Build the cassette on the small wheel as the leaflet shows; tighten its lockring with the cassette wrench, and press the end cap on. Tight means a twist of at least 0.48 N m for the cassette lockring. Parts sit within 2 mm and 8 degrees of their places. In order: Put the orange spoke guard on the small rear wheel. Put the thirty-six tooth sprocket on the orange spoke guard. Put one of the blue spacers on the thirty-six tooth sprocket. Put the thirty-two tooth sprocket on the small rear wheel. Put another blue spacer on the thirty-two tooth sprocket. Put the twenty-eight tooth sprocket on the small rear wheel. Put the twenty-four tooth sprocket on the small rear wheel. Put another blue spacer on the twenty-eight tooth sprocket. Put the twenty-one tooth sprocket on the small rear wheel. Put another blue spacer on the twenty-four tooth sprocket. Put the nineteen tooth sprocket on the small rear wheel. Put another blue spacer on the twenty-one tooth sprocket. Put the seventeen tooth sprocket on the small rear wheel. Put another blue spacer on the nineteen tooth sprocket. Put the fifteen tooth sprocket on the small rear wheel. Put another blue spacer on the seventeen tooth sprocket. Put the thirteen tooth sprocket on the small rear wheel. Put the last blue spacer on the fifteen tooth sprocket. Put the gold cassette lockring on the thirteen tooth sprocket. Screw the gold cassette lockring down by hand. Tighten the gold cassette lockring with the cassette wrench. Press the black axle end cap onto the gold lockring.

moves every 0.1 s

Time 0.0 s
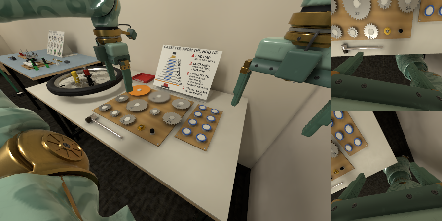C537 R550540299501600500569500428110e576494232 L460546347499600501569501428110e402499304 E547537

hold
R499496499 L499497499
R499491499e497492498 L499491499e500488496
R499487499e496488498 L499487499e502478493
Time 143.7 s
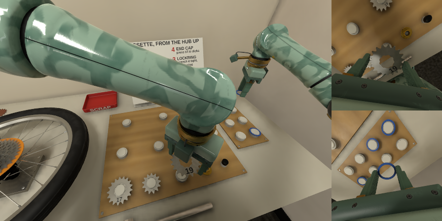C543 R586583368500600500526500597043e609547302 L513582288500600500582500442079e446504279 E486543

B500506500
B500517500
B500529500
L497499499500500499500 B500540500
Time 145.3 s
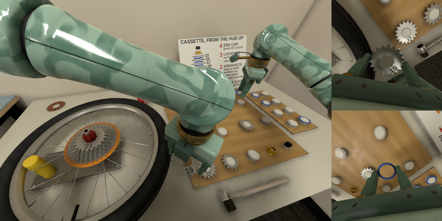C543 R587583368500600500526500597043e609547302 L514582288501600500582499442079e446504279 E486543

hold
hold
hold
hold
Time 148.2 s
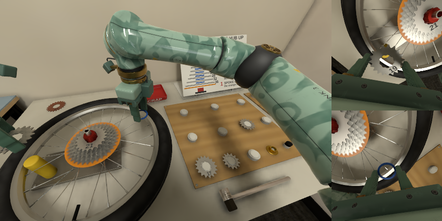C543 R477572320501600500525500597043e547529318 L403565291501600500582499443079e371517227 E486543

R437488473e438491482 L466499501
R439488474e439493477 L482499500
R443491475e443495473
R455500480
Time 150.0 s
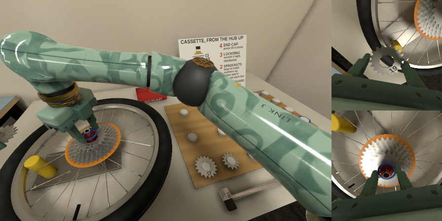C543 R443578305500600500525500597043e514532304 L394566292500600500582500443079e370520225 E486543

R500504499
R500505500
R500505500 L500500500
R501505500
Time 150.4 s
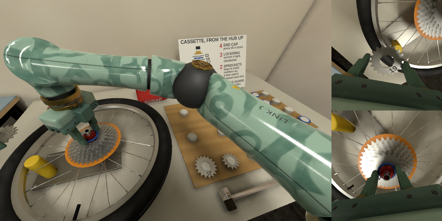C543 R443580305500600500525500597043e514534305 L394566292500600500582500443079e370520225 E486543

R500504500
R500504500
hold
hold
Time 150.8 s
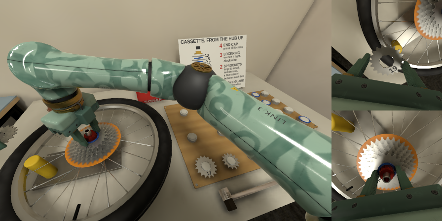C543 R443581305500600500525500597043e515535305 L394566292500600500582500443079e370520225 E486543

hold
R500500500500500500511
hold
hold
hold
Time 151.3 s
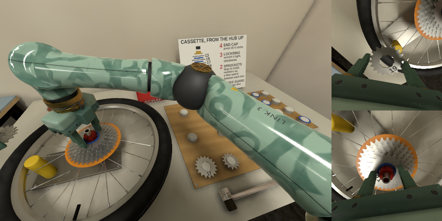C543 R443581305500600500525500597054e514535305 L394566292500600500582500443079e370520225 E486543

R501497499
R501484499
R502470499 L503499500
R508463500 L514498502
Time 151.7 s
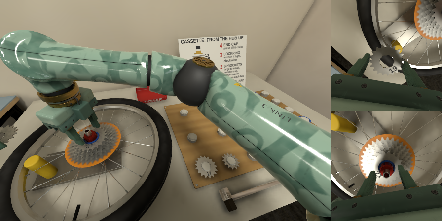C543 R443575305500600500525500597054e515531304 L394566292500600500582500443079e370519225 E486543

R519465503 L529499506
R539479508 L545499511
R556496511 L556499513
R565509512e563509528 L562498514
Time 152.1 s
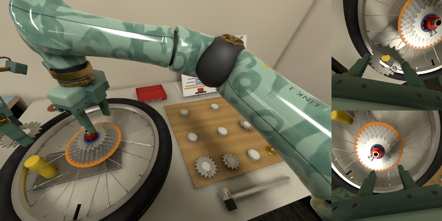C543 R454566308500600500525500597054e529524311 L408566296500600500582500443079e375514235 E486543

R566514512500500499503e563513522 L563499514
R565516512e564515516 L560500513
R565517511e564515510 L554502512
R566519511e565516504 L540509508
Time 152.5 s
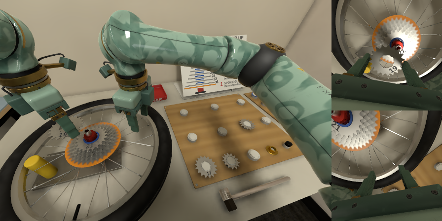C543 R484573314499600501525500597057e555530319 L435566302499600499582500443079e386508251 E486543

R563518511e562518499 L524516505
R552514508 L511521502
R538510506 L503521500
R521505504500500499500 L500513499
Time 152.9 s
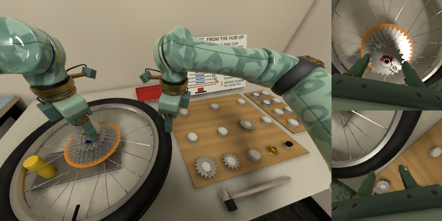C543 R506578317499600500525500597057e577536318 L442573304500600500582500443079e388511256 E486543

hold
hold
hold
hold
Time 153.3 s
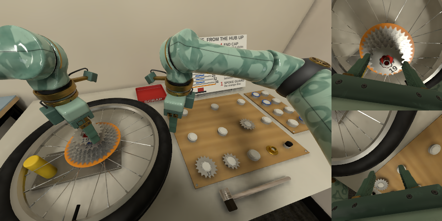C543 R508579318500600500525500597057e579536317 L442575304500600500582500443079e388511257 E486543

hold
L500499500
L500500500500501500500
L500501500
L500503500
L500504500
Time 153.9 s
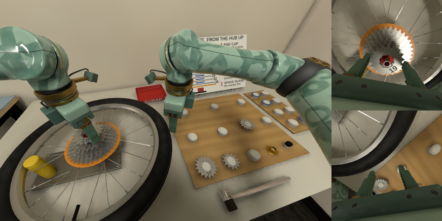C543 R508579318500600500525500597057e579536317 L442575304500600500582500442079e388512257 E486543

L500505499
L500504499
L501504499
L500505499
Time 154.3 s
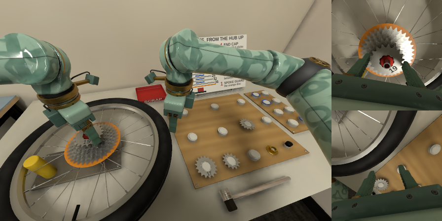C543 R508579318500600500525500597057e579536317 L442577304500600500582500442079e388513257 E486543

L500505499
L500504500
L500504500
L500503499
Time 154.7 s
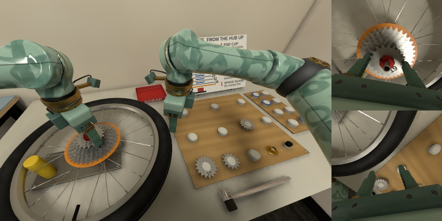C543 R508579318500600500525500597057e579536317 L442580304500600500582500443079e388514258 E486543

hold
hold
hold
R515503502 L500500500500500500511
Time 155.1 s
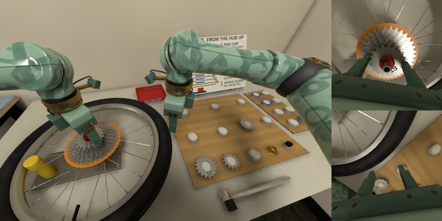C543 R508579318500600500525500597057e579536317 L442580304500600500582500442079e388515258 E486543

R532507505 L500497500
R550508509 L500486500
R560507511 L502472499
R565507511e555512469 L508465497
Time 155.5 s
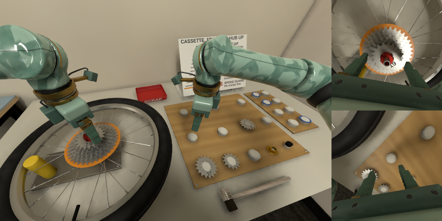C543 R526582322500600500525500597057e596540311 L442575304501600500582499442090e388512257 E486543

R566506511e553511464 L517466495
R566506512e548508461 L534480492
R567506512501501499503 L550496488
R567506512 L559507486
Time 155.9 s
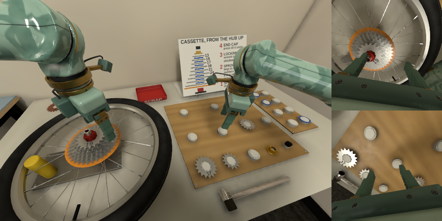C543 R557585328500600500526500597060e617544295 L458567301500600500582500442090e397504260 E486543

R567506512 L561513485
R566505512 L560516485501500500500
R566505512 L559518485
R566505512 L559519485
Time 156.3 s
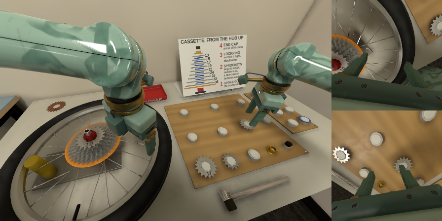C543 R584588333499600500526500597060e629543279 L483573295499600500582501442090e415501271 E486543

R566506512 L559519486
R566506512 L558519486
R566506512 L555518487
R566505512 L544514490
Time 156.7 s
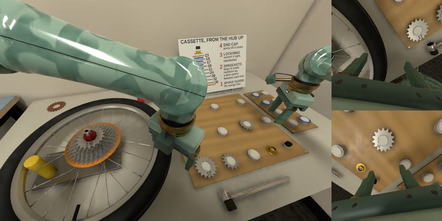C543 R609590338499600499526501597060e633541270 L504580291499600500582501442090e437503278 E486543

R565505513 L530509493
R563505512 L515505496
R558505511501500499503 L505502498
R545504509
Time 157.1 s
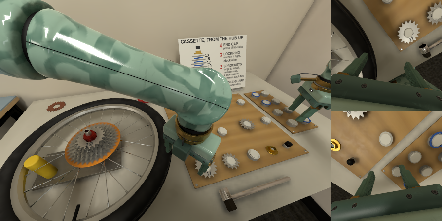C543 R638593343499600499526501597063e633541271 L512583289500600500582500442090e445505279 E486543

R531503506 L500499500
R515502503
hold
R500500501
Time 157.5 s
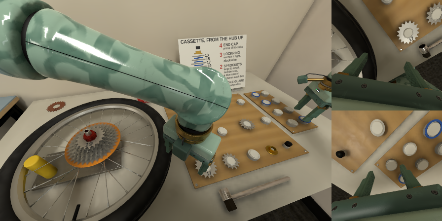C543 R643593344500600500526500597063e632542273 L512583289500600500582500442090e445505279 E486543

hold
hold
R499499500
hold
hold
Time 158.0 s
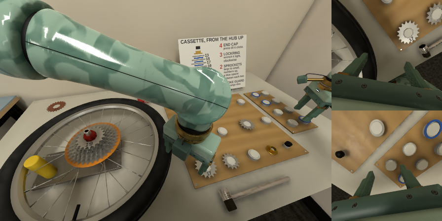C543 R643593344500600500526500597063e632542273 L512583289500600500582500442090e445505279 E486543

hold
hold
hold
R499499500
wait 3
B500497500
B500488500
B500476500
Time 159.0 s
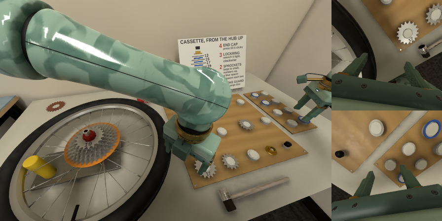C543 R643593345500600500526500597063e633542274 L513583289500600500582500442090e446505280 E486543

B500467500
B500462500
B500462500
B500467500
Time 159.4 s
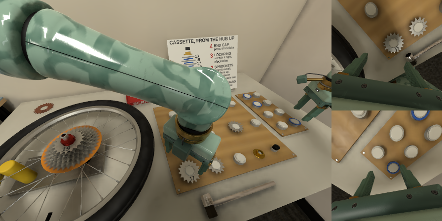C543 R643593345500600500526500597063e633542274 L512583289500600500582500442090e447505280 E486543

B500476500
hold
hold
hold
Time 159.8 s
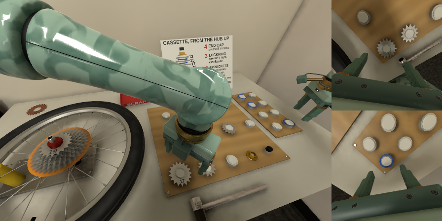C543 R643593345500600500526500597063e631542273 L512583289500600500582500442090e445505279 E486543

hold
hold
hold
hold
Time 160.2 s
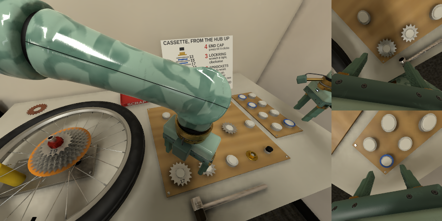C543 R643593345500600500526500597063e632542273 L512583289500600500582500442090e445505279 E486543

hold
hold
L500513500500501500500
R499501500 L500527500
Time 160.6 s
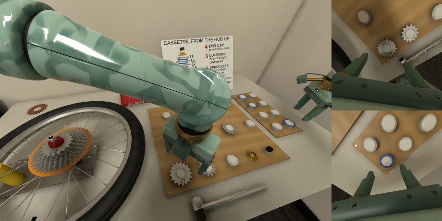C543 R643593345500600500526500597063e632542273 L512583289500600500582500442090e445506280 E486543

R499513501 L500539499500502500500
R498525501 L500542499500503500500
R498527501 L500536499
R498523500500499500500 L500526500
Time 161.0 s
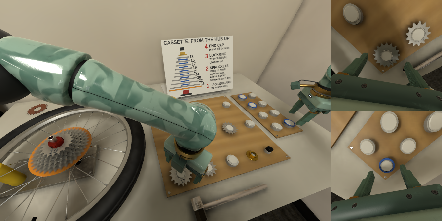C543 R643600345500600500526500597063e631544274 L513599289499600500580500440090e448516284 E486543

R499519500 L500519499
R500516500 L500515499
R500509500 L500508500
R499503499500500500473 L500503500500501500474
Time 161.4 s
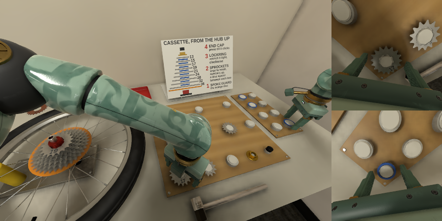C543 R642608345500600500525500597063e631545274 L513608289500600500580500440090e449520285 E486543

hold
R500499499
L500499499
R500497500 L500497499
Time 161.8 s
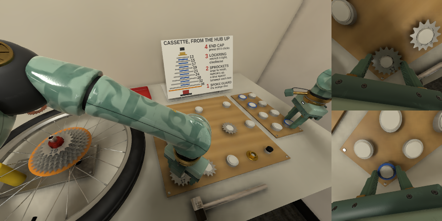C543 R642608345500600500525500597043e631545274 L513608289499600500579500439071e449520285 E486543

R500489500 L500489499500499499492
R500477499501500500490 L500477499
R500460499 L499461500500498500500
R500448499 L500449500500497501500
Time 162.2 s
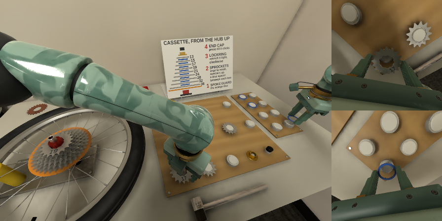C543 R642599345500600501525499597043e632543273 L513598289500600500580500440071e447514283 E486543

R500451499 L500451499500497501500
R500462499499500500500 L500462499500498500500
R500479499 L500479500
hold
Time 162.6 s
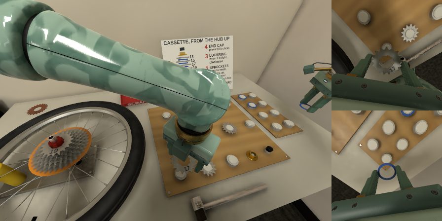C543 R643584345500600500525500597043e631541275 L513583289500600500582500443071e445505279 E486543

R499499500
hold
L500500499 B500501500
B500510500
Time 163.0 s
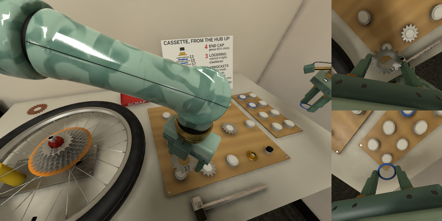C543 R642583345500600500525500597043e631541275 L513583289500600500582500443071e445505279 E486543

B500524500
B500538500
B500546500
B499544500
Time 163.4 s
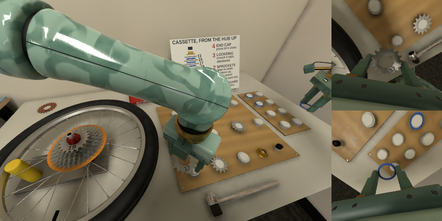C543 R642583345500600500525500597043e628541274 L513583289500600500582500443071e443505279 E486543

B499533500
B500517500
hold
hold
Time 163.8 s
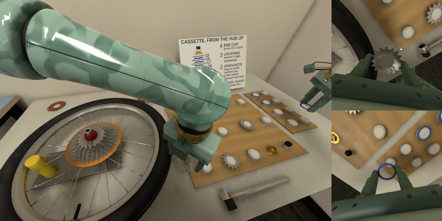C543 R642583345500600500525500597043e631541275 L513583289500600500582500443071e445505279 E486543

hold
hold
hold
R501500500
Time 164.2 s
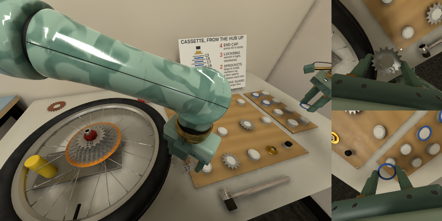C543 R642583345500600500525500597043e631541275 L513583289500600500582500443071e445505279 E486543

hold
hold
hold
hold
R486499497 L486494500
